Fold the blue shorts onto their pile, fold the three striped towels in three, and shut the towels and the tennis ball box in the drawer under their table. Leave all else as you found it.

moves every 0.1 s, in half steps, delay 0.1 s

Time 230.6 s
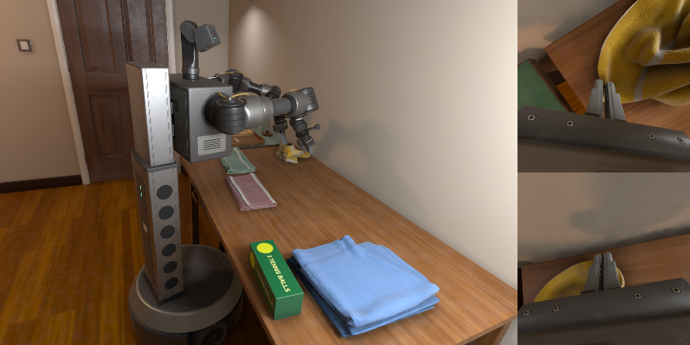C523 R581636644543581539544519412003e552553561 L547635673528596490464500407006e468551676

R495444491 L492444501506506501500
R494438489502498500500 L490440500508510501500
R490434484496500497500 L488434500510512500500
R488430484496500497500 L486430500510510500500
R487430482496500497500e496446489 L486430498510510500500
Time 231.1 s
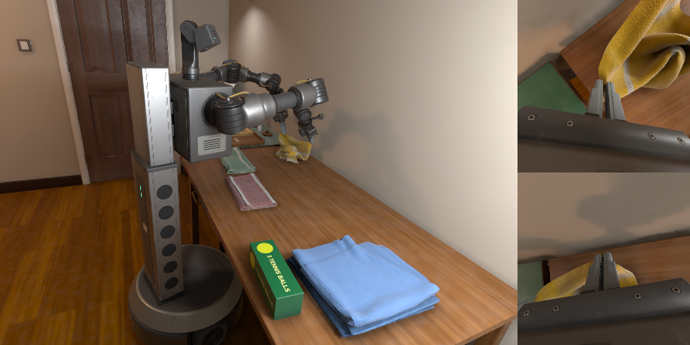C523 R578619641540581542545523414003e556542554 L544619674527596495457508410006e464539677

R487428482496500497500e494444487 L488428496510512500500
R489430482496500497500e492446487 L488430496510512500500
R489432482497498495500e490448486 L488432498510510500500
R488432484497498495500 L490432496510510500500
R488432484496498497500 L491432494510510500500
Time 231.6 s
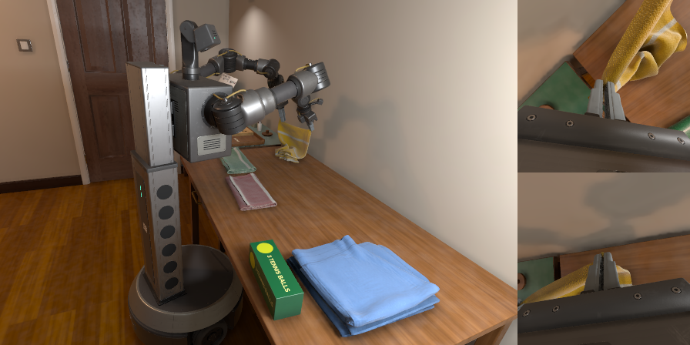C523 R575602637543581541546519413003e554530551 L541602673528596501449516415005e461528676

R491434482496498497500 L493432493510512500500
R489434482496498497500 L493432495512512500500
R489434482495498495500 L491434492512510500500
R489432482 L491434490510510502500
R489434480497498495500 L493434491510512502500
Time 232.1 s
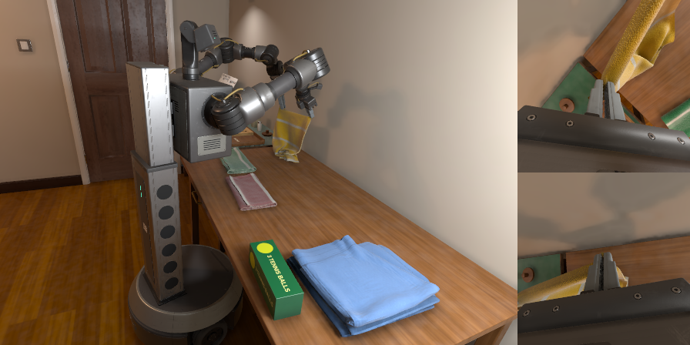C523 R572584632544581539548515414003e551518547 L539584671529595507441524423005e457515672

R491434478495498495500 L493434491512512500500
R492434476494498497500e474448484 L492436489512510500500
R491434478494498497500e467438480 L491434490510508500500e487452469
R492434474e467442476 L492434489510508500500e484444461
R492436472496498497500e474452475 L492436487510506500500e484448459
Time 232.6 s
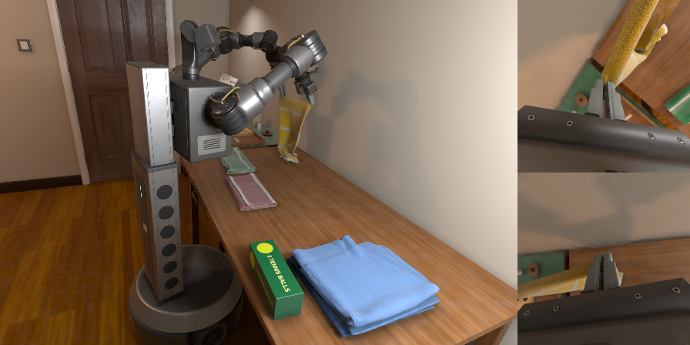C523 R569566627546581537550510414003e544504542 L537566668531594513434531432006e455504665

R497436471495498495500e468450472 L492436485510506500500
R497438469495498495500e466450472 L495436483510506500500
R497436467494498497500e471458469 L493436483512506500500
R498436465494498497500 L493436481512506500500e490460450
R500436464494498497500 L494436477510506500500e489456443
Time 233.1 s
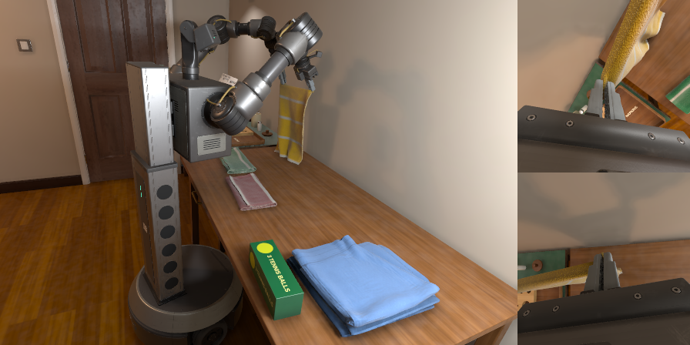C523 R567549620547581535552507415003e537492535 L536549662533592519430538439006e451492654

R500438464495498495500e465458468 L494438477510504500500
R499450469e466462472 L495450483510504502500
R500464478496498497500e477476480 L493466491508502501500
R504482487 L496482499
L499496504
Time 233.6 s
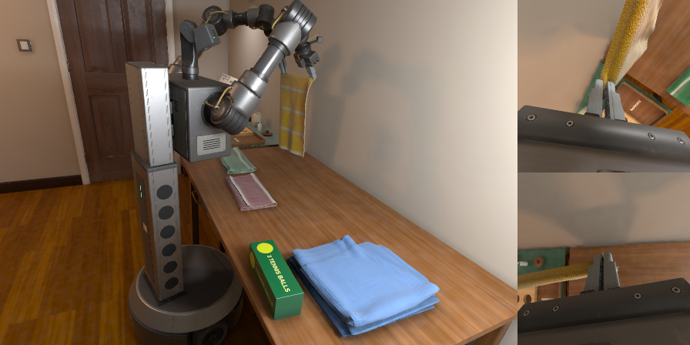C523 R565536614547581535554504416003e529483528 L535536656535591524428542445006e448484642

hold
hold
hold
hold
L497502508
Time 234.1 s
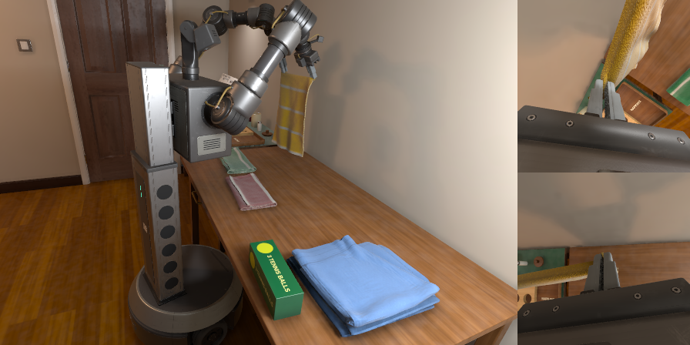C523 R565536614547581535554504416003e529483528 L535536656535591524428542445006e449483642

hold
hold
hold
hold
hold
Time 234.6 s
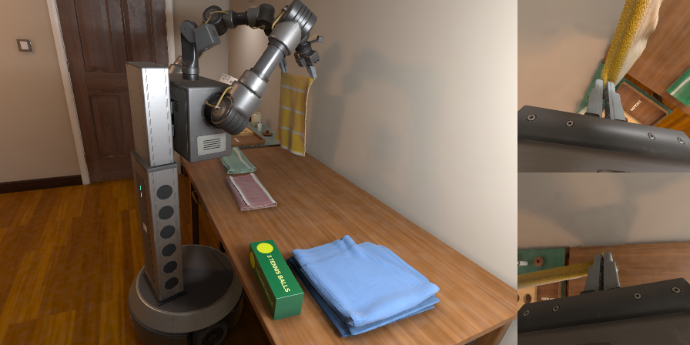C523 R565536614547581535554504416003e529483528 L535536656535591524428542445006e449483642

hold
hold
hold
hold
hold
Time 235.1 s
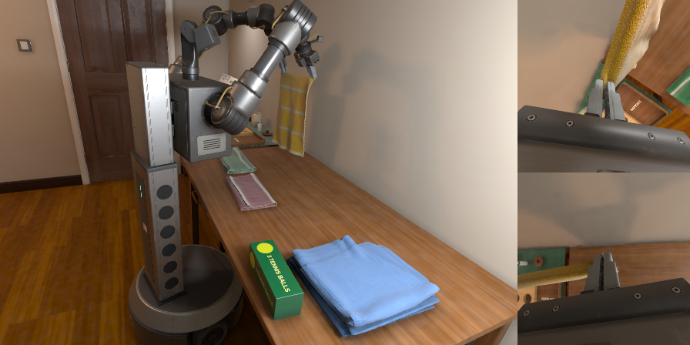C523 R565536614547581535554504416003e529483528 L535536656535591524428542445006e449483642

hold
hold
hold
hold
hold
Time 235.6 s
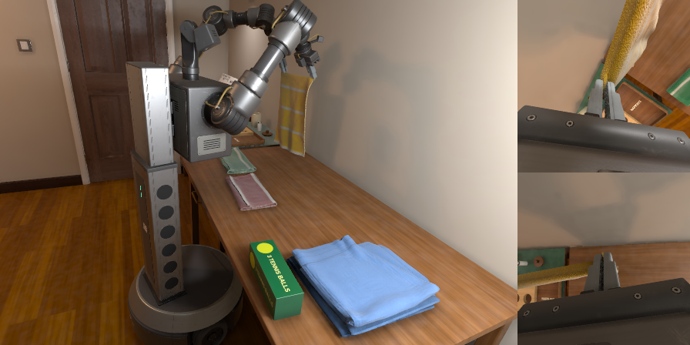C523 R565536614547581535554504416003e529483528 L535536656535591524428542445006e449483642

hold
hold
hold
hold
hold
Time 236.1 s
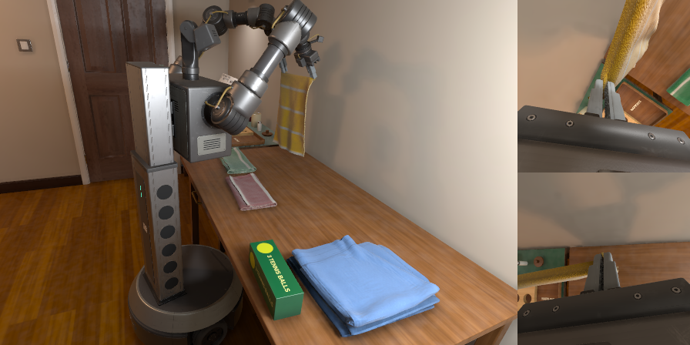C523 R565536614547581535554504416003e529483528 L535536656535591524428542445006e449483642

hold
hold
hold
hold
hold
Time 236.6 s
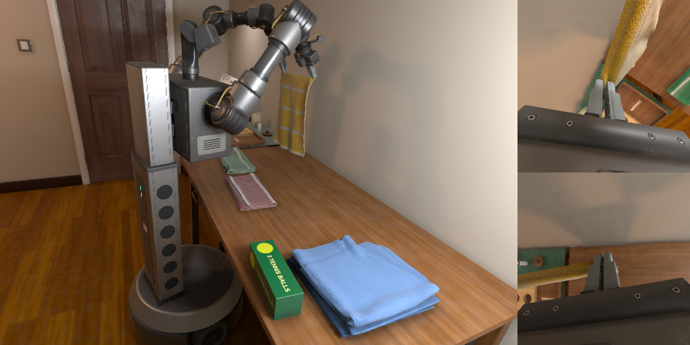C523 R565536614547581535554504416003e529483528 L535536656535591524428542445006e449483642

hold
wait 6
B500500498
B500500488
B500500471
R508502489 L500502502 B500500455
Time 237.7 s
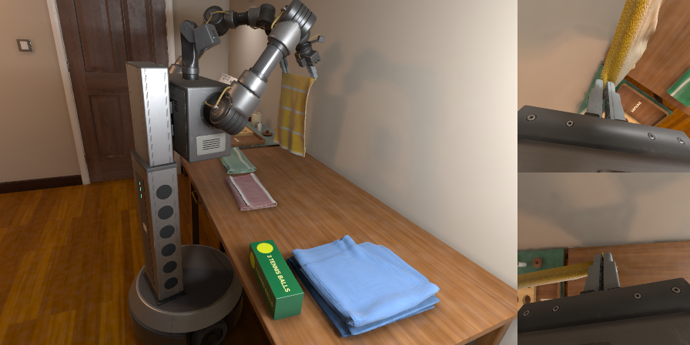C523 R568536609549581533551504414003e528483524 L539536652536591522426542448006e452483641

B500500445
L502500500 B500500442
R505500493 B500500446
B500500459
R502500498 B500500478
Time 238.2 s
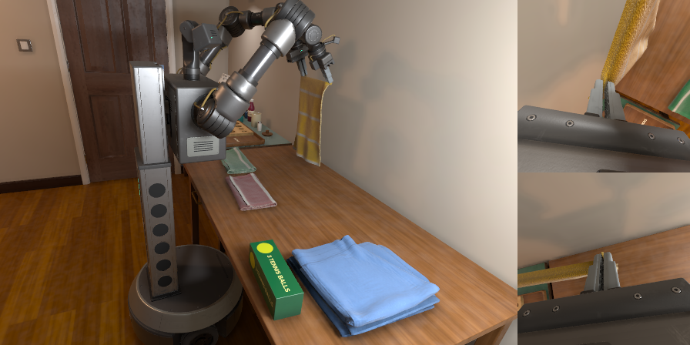C523 R578536578554581523533505406003e522483503 L559535626539591515417542464006e471484634

L496502513
R502502502
L496502512
hold
hold
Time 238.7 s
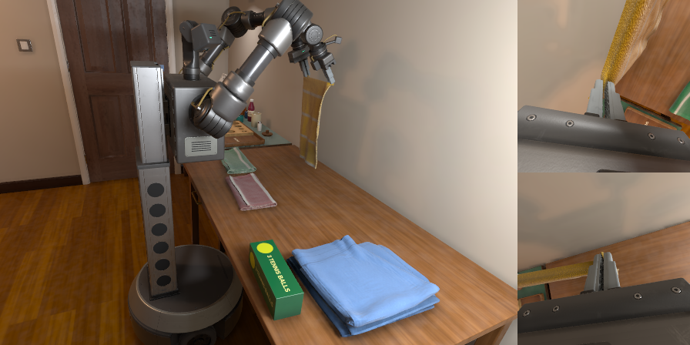C523 R578536577554581522532504405003e522483503 L559536626540591514417542464006e472483633

R500500498500500500500 L500500498500500500500
hold
hold
hold
hold
